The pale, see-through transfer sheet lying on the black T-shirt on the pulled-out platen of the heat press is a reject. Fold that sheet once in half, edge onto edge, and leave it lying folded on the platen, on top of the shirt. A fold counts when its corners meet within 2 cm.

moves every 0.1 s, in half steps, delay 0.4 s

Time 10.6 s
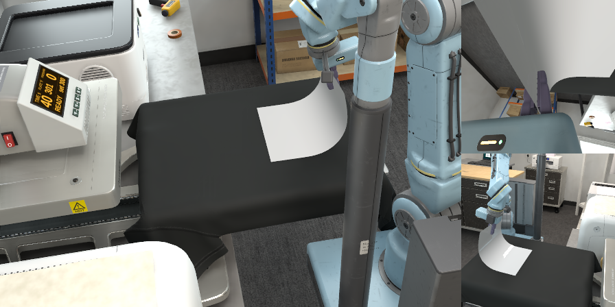C540 R543682519531595505406531487002e568603454

R487516497506500453500
R487518497507500455500
R485520498506500459500
R481520497505500464500
R470522495505502470500
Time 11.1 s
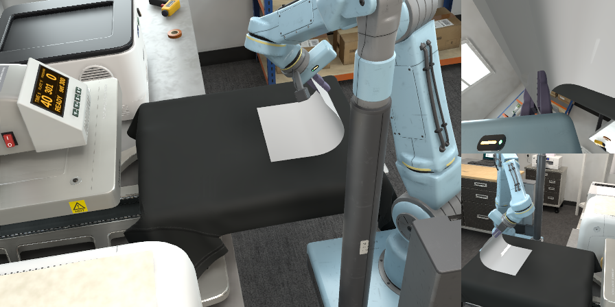C540 R540684518565575509425566489002e557606463

R457526493503500479500
R449526493
R442524492500500500500
R431520489499502504500
R420516487499500504500
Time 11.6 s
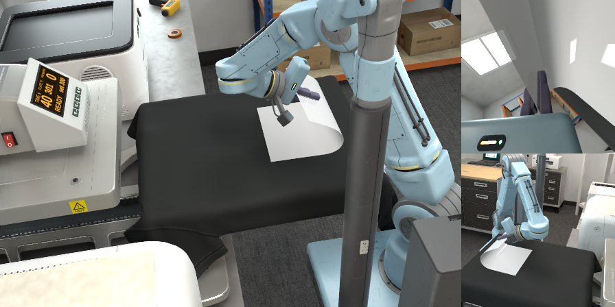C540 R534689517588547513454588494002e540615472

R416510487499500504500
R414508487500500506500
R418510488498500509500
R425510488497500513500
R438510491496500524500
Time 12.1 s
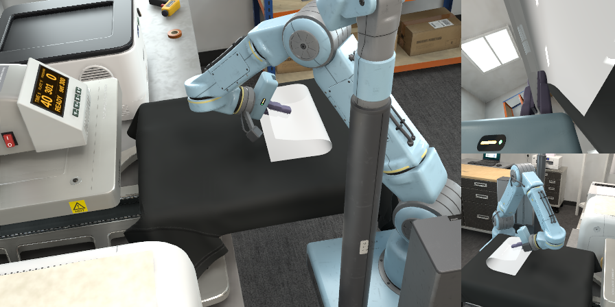C540 R516695515589545513456589494002e527623474

R449510493494498534514
R460516496494500543500
R464524495494500547532
R464528495492500550500
R461524493494500549529
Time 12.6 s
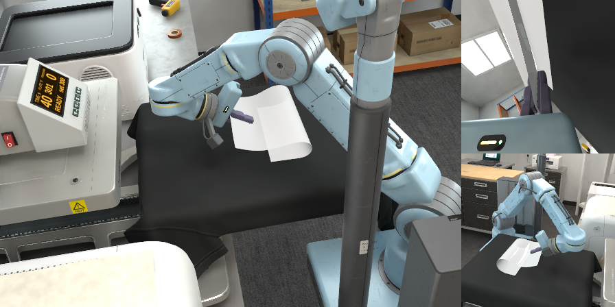C540 R494698512581558511443582492002e518630475

R459518494494500547500
R457510494493500545527
R457500494493500545500
R462494495493500545512e546478511
R472486497494500543500e552476509
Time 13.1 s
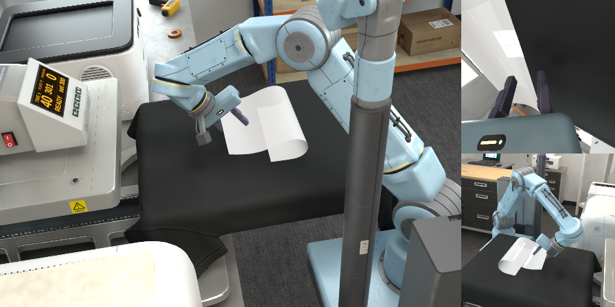C540 R484704510553585508416553488041e526626478

R485480500495500538500
R493474498496500526500
R500468498498498515500
R503462497498490507500
R511454495499476502500
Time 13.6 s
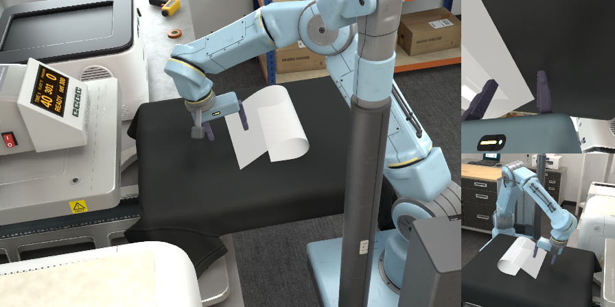C540 R474704509514599502402514486072e537620481

R528452489500448500500
R547456484500422500500
R566468485500412500500
R576480489501412498500
R580488492501416498500
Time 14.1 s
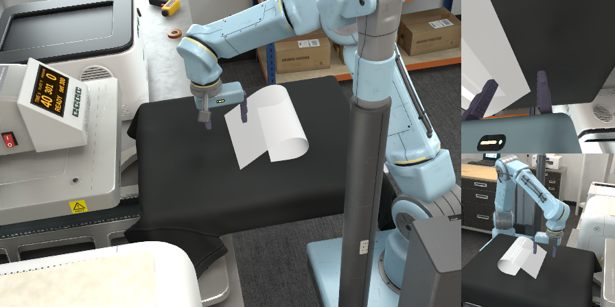C540 R474694508499600500402499478072e545615478

R580494496500420500500
R581498500500424500500
R577502503500424500500
R571506504500424500500
R557508506500438500500
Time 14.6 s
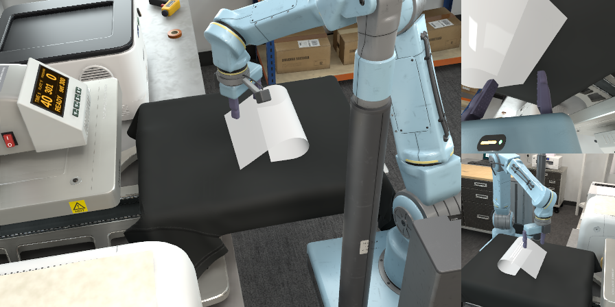C540 R491687504500600500445500416072e560608470

R532504502500466498500
R508502500
hold
hold
hold
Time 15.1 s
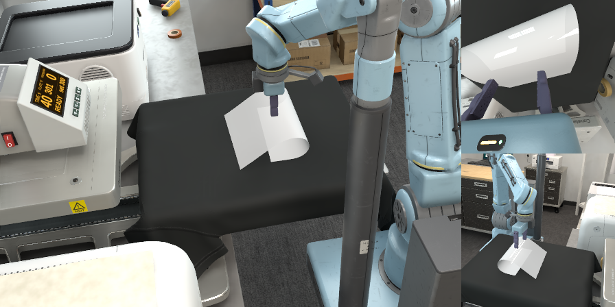C540 R512688505500600500512500401072e571603459

R522514513500496500500
R541530523500492500500
R536540518
R518542506
R515540502500502500500
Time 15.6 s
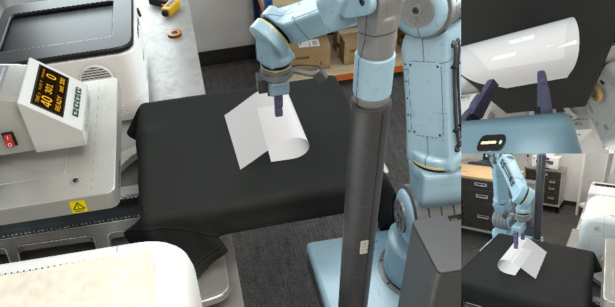C540 R512688505500600500514500401072e571603459

R522534505500506500500
R526528506500510500500
R526524506500510500500
R517514504
hold
